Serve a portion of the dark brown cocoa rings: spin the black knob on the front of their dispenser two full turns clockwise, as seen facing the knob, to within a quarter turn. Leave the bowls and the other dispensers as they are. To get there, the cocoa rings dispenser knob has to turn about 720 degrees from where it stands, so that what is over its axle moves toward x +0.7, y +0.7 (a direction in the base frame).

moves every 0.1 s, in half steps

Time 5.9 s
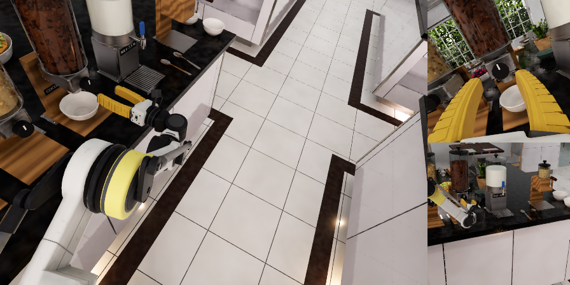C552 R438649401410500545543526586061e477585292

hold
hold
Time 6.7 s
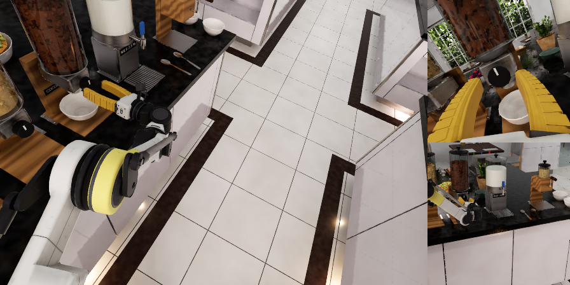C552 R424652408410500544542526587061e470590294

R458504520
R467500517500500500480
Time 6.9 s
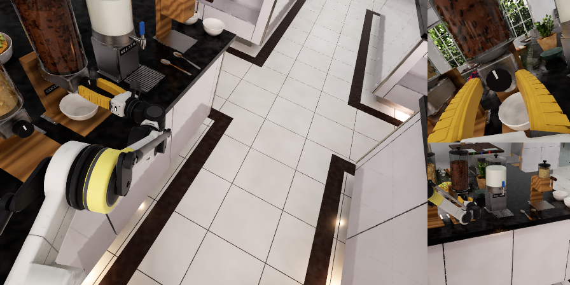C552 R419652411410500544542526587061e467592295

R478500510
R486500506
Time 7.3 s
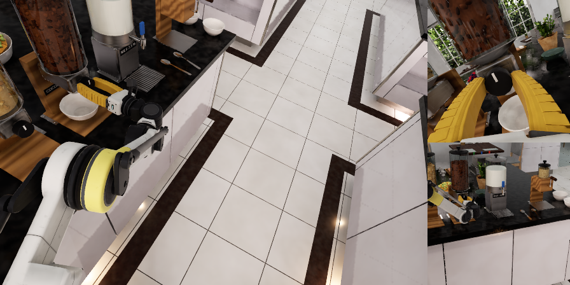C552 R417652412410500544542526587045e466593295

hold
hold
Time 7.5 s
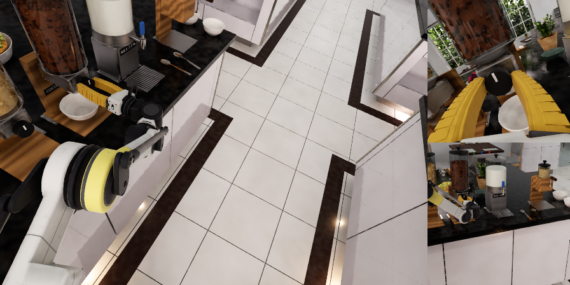C552 R417652412410500544542526587045e466593295

hold
R495500503458500520500
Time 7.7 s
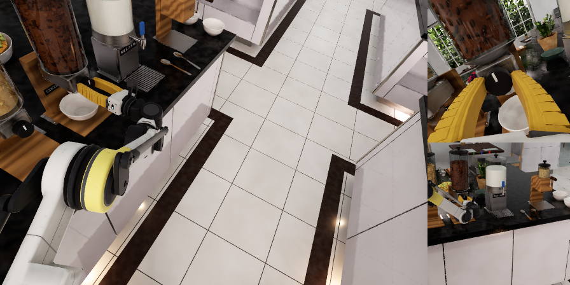C552 R417652412410500544542530586045e466593295

R495500503416500540500
R495500503401500548500
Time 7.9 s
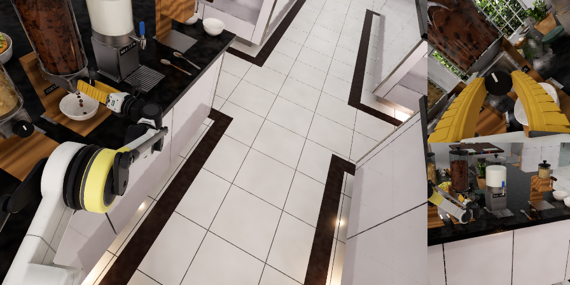C552 R417652412410500544534564569044e466593295

R495500503398500549500
R495500503398500549500
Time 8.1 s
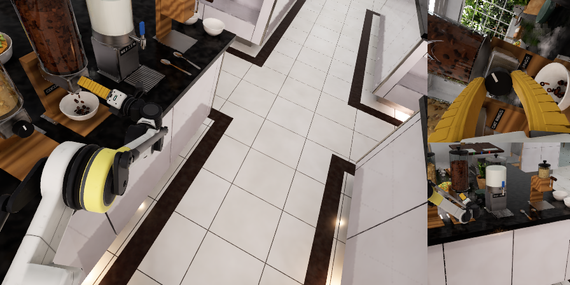C552 R417652411410500544520590539044e466593295

R495500503398500551500
R495500503398500549500
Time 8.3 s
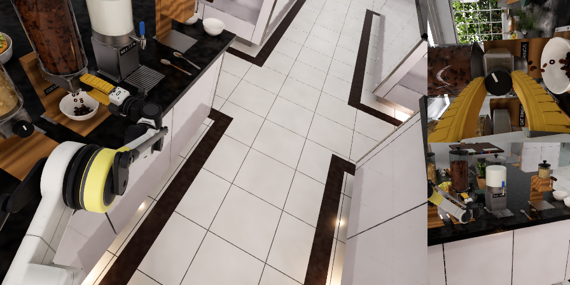C552 R417652411410500544502600503044e466593295

R495502503400500550500
R495502503398500551500
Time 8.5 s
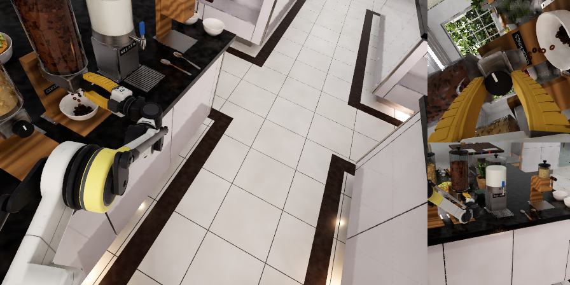C552 R417652412410500544484593467045e466592295

R495502503398500551500
R495502503398500549500
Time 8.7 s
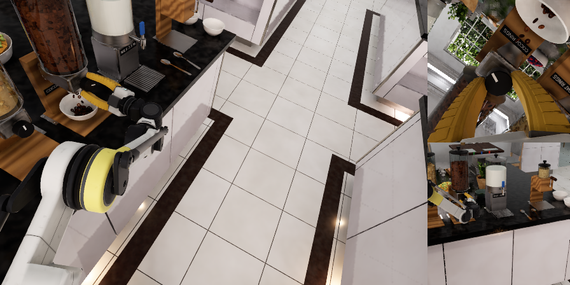C552 R417651412410500544468570436044e466593295

R495502503396500551500
R495502503398500551500
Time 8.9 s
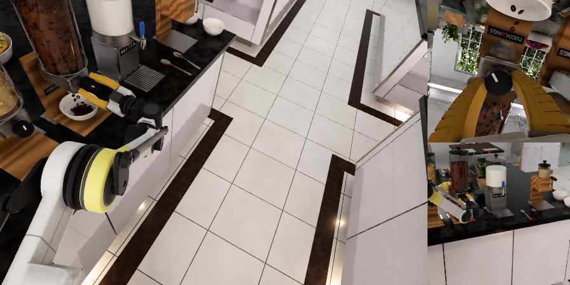C552 R417651412410500544459535416044e466593295

R495502503396500551500
R493502502396500551500
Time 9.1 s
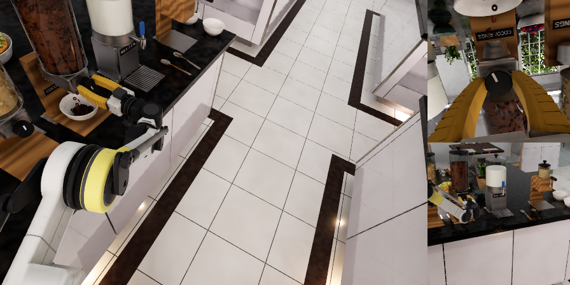C552 R417651412410500544456493410044e466593295

R494504500396500551500
R494502500398500549500
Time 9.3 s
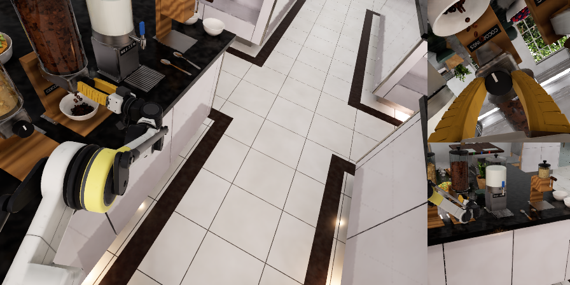C552 R417651412410500544461453421044e466593295

R494502500400500550500
R494502500400500550500
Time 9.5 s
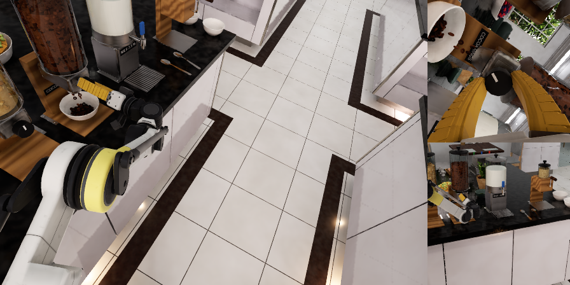C552 R418651412410500544472422444044e466593295

R494502500405500547513
R494502500438500531500
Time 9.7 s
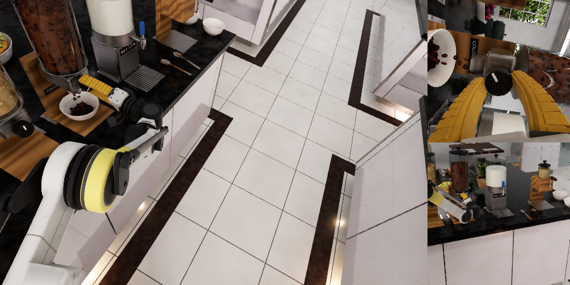C552 R418652412410500544487405472044e466593295

R494502500478500510500
hold
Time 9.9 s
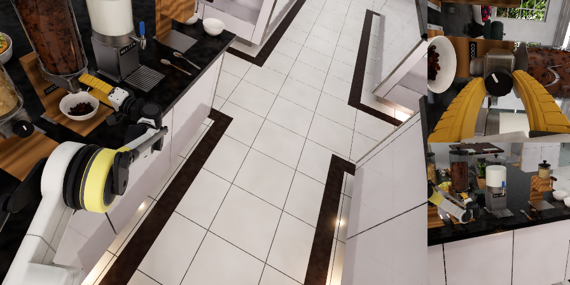C552 R417652412410500544488404476056e465593295

hold
hold
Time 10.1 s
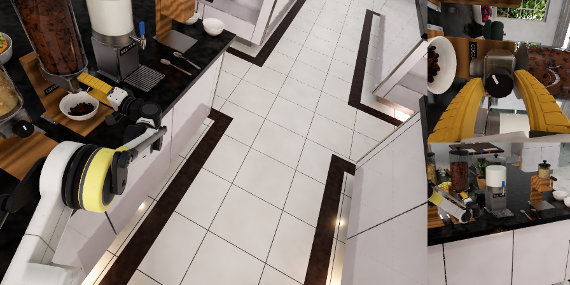C552 R417652412410500544488404476057e465593295

R503500499505500497500
R500500500540500479500
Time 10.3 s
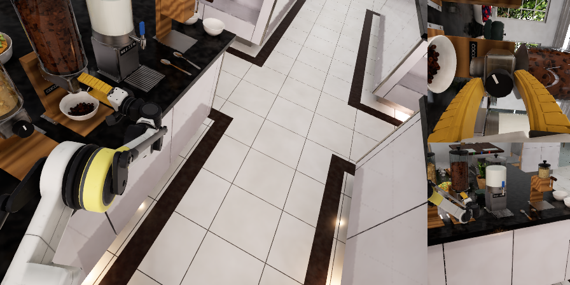C552 R417652412410500544486405471057e465593295

R500500500580500460500
R500500500597500453500
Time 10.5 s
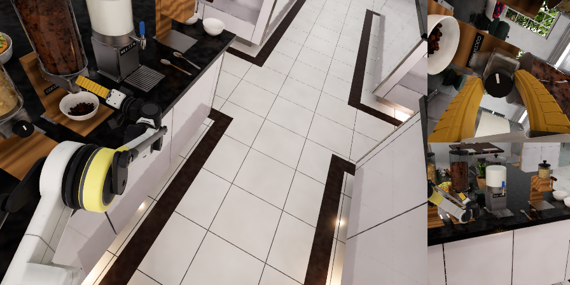C552 R417652412410500544471424442057e465593295

R500500500599498452500
R500500500602498451500
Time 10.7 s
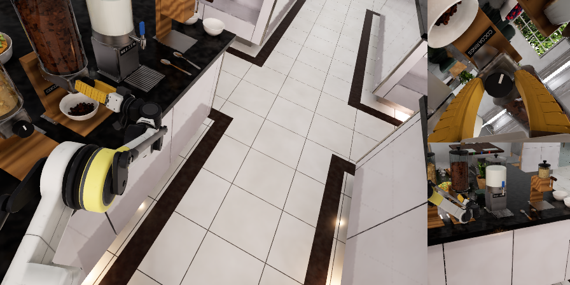C552 R417652412410500544461456419057e465593295

R500500500602500451500
R500500500602500449500
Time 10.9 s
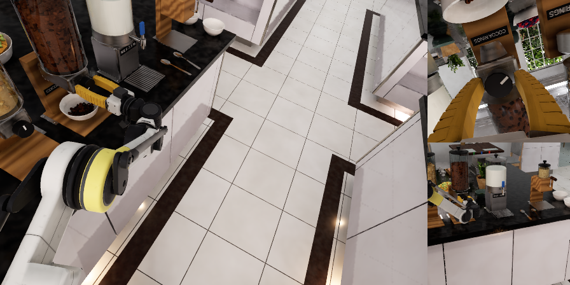C552 R417652412410500544456497410057e465593295

R500500500599500452500
R500500500602500451500
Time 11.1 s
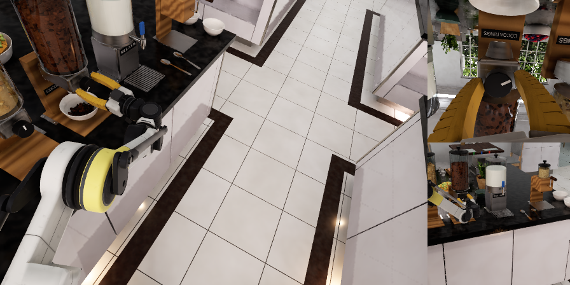C552 R417652412410500544459537417057e465593295

R500500500602500451500
R500500500602500451500
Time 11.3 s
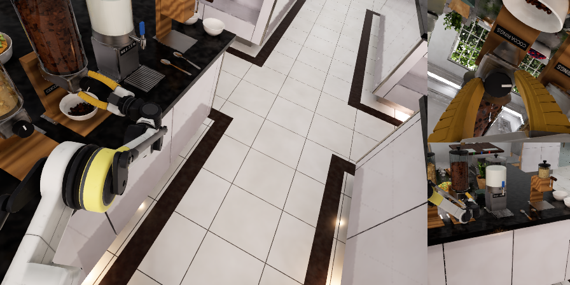C552 R417652412410500544469572437057e465593295

R500500500602500451500
R500500500602500451500
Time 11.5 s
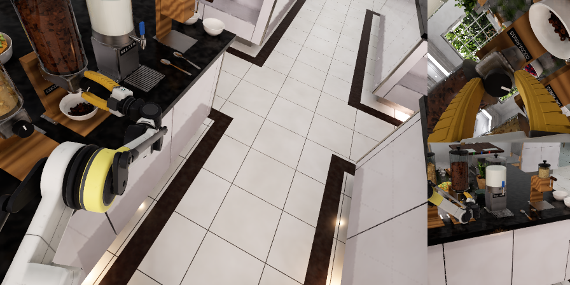C552 R417652412410500544485594469057e465593295

R500500500600500450500
R500500500602500449500
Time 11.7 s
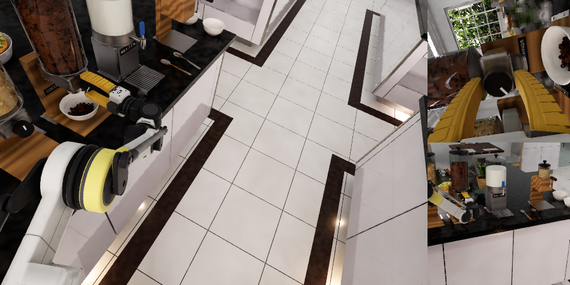C552 R417652412410500544503600506057e465593295

R500500500602500451500
R500500500600500450500
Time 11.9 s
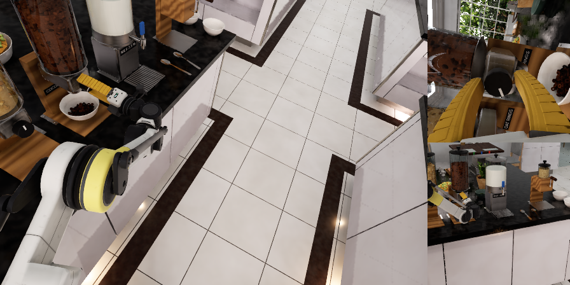C552 R417652412410500544520589542057e465593295

R500500500602500449500
R500500500602500449500
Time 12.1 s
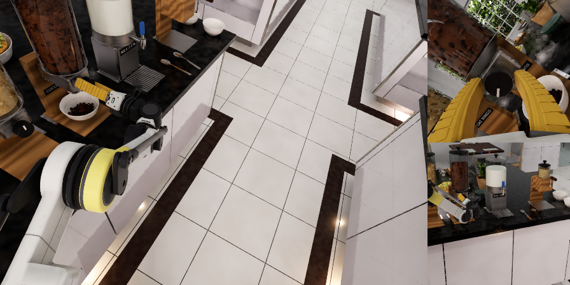C552 R417652412410500544535561571057e465593295

R500500500595500453500
R500500500558500470500
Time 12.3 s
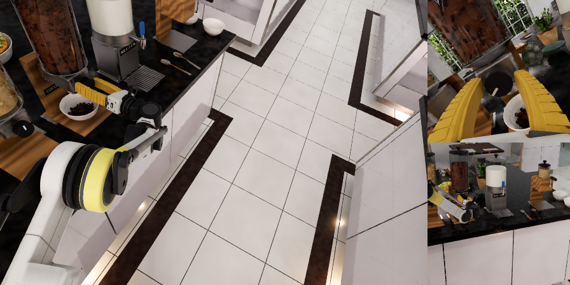C552 R417652412410500544542530586057e465593295

R500500500522500490500
hold
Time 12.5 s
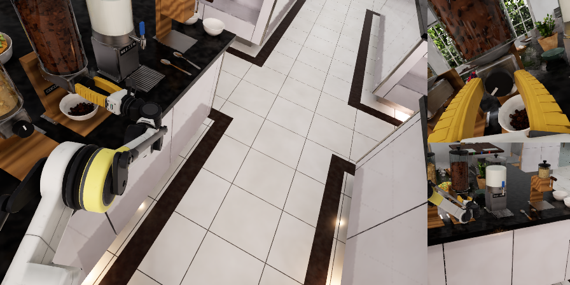C552 R417652412410500544542525587057e465593295

R500500500500500500479
hold
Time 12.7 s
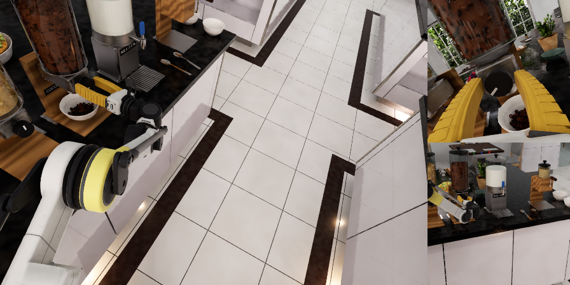C552 R417652412410500544542525587057e465593295

hold
hold
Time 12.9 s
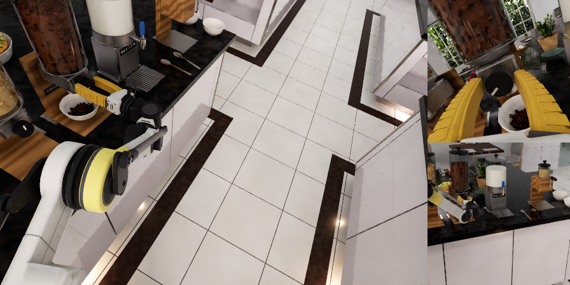C552 R417652412410500544543525587056e465593295

hold
hold
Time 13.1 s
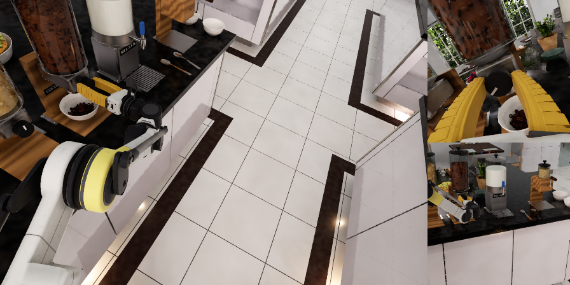C552 R417652412410500544543525587044e465593295

hold
hold
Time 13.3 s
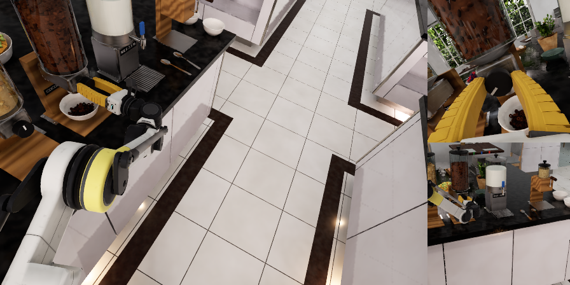C552 R417652412410500544543525587044e465593295

R498500499492500504493
R498500499458500520500
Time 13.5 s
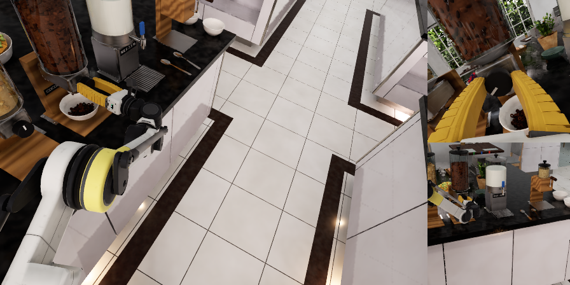C552 R417652412410500544542532585044e465593295

R498500499420500540504
R498500499403500549500
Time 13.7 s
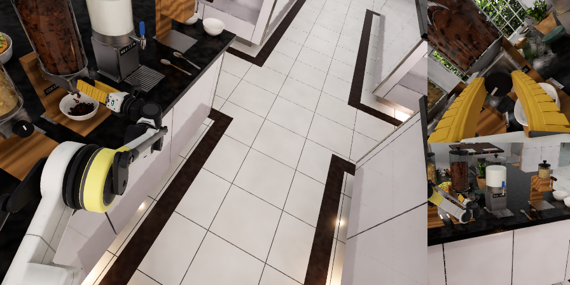C552 R417652412410500544534564569044e465593295

R497500501398500549500
R497500501398500549500
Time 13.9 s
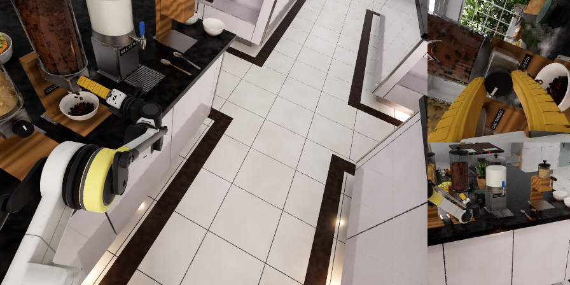C552 R417652412410500544520590539044e465593295

R497500501398500551500
R497500501398500549500
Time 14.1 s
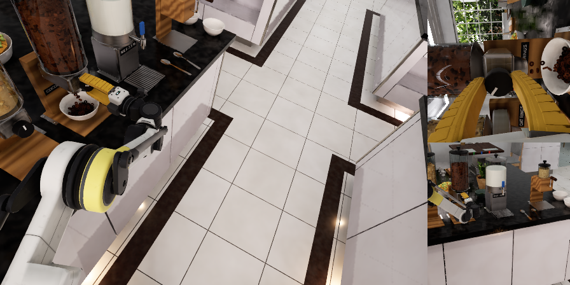C552 R417652412410500544502600504044e465593295

R497502501398500551500
R497502501398500551500
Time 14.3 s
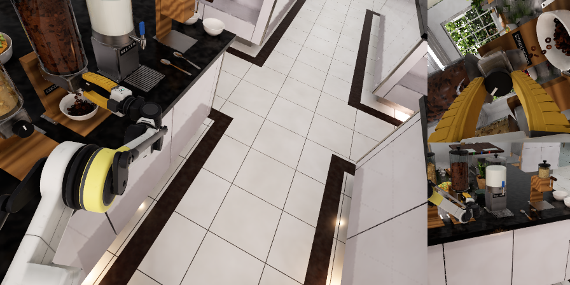C552 R417652412410500544484593467044e465593295

R497502501398500551500
R497502501398500549500
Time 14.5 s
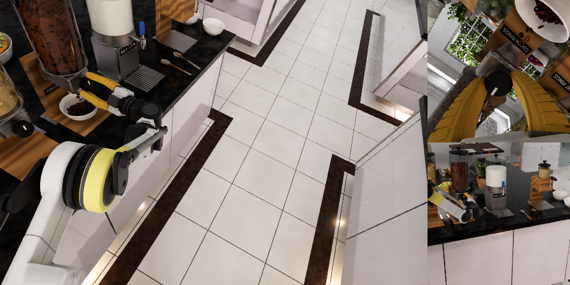C552 R417651412410500544468570436044e465593295

R498502499398500549500
R498502499398500549500
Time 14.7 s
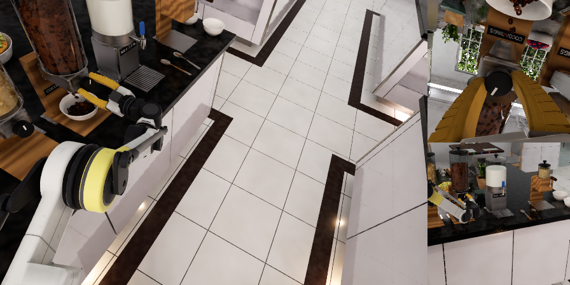C552 R417651412410500544458535416044e465593295

R498502499398500549500
R498502499398500549500
